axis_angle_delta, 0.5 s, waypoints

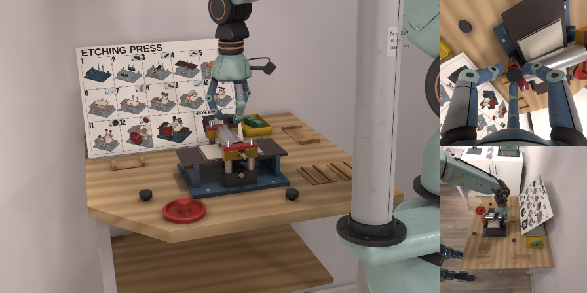R 500 210 128, 0 0 -100, -54 84 0, 38, tips 0 -27 147, 23 13 147, -24 13 147. Base. Camera -558 561 482, 89 -27 -36, -30 -95 -2

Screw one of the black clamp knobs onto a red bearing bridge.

position: 0.0 0.0 -0.3; rotation: 0.00 0.01 1.00 66.0; gripper: 2.5; thumb: 0.0 0.7 0.0; index: -0.6 -0.3 0.0; middle: 0.6 -0.3 0.0
base: 0.0 0.0 0.0
